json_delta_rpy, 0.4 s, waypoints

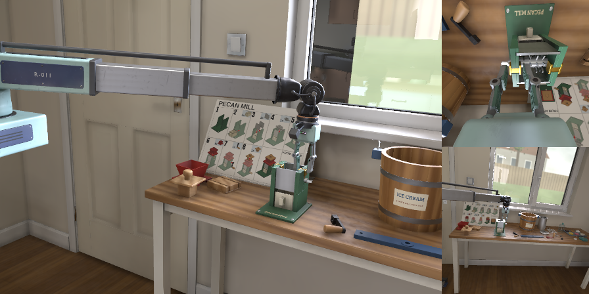R 501 -804 143, -1 0 -100, 9 100 0, 30. Base. Camera -742 -1102 540, 87 41 -26, 43 -90 3

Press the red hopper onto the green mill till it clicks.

{"arm": {"position": {"x": 8.2, "y": 54.0, "z": 33.6}, "rotation": {"roll": 0.0, "pitch": 0.0, "yaw": -1.1}, "grip": 0.73}, "base": {"forward": -0.1, "left": 0.0, "turn_left": 0.0}}
